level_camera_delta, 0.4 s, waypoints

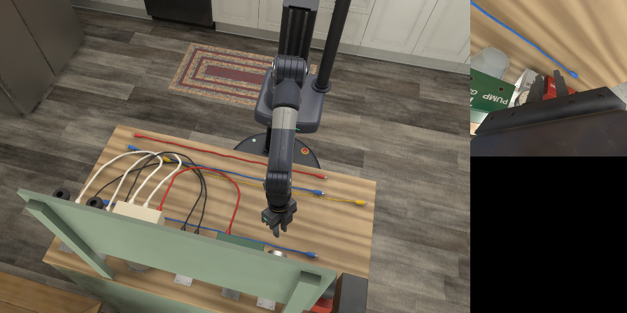R 136 1175 466, 9 96 -28, 78 11 62, 24. Base. Camera 1288, -1 84 54, 100 1 0

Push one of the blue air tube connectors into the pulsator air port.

R575534469515445509500
